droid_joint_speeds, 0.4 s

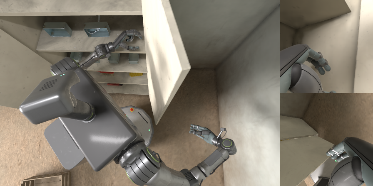R joints 6 38 83 80 -101 43, 419 -375 893, -55 80 -25, 46 4 -89, 114, tips 18 -13 147, 25 124 148, 5 125 149, -15 125 145, -33 123 122. L joints -14 34 140 24 -22 55, 496 272 1190, 66 -67 -35, -68 -32 -66, 50, tips 18 -22 148, 28 -89 149, 8 -90 149, -12 -48 79, -25 -46 71. Torso joints 880. Camera 182 -205 1994, 12 25 -96, 75 -65 -8

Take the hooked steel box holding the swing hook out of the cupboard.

[-0.02, -0.01, -0.02, 0.01, 0.02, 0.00, 0.00, 0.000, 0.000, 0.000, 0.000, 0.000, 0.000, 0.000, 0.000, 0.000, 0.000, 0.000, 0.000, 0.000, 0.000, 0.000, 0.00, -0.06, 0.00, -0.05, -0.02, -0.02, 0.56, 0.000, 0.000, 0.000, 0.000, 0.000, 0.000, 0.000, 0.000, 0.000, 0.000, 0.000, 0.000, 0.000, 0.000, 0.000, 0.000]
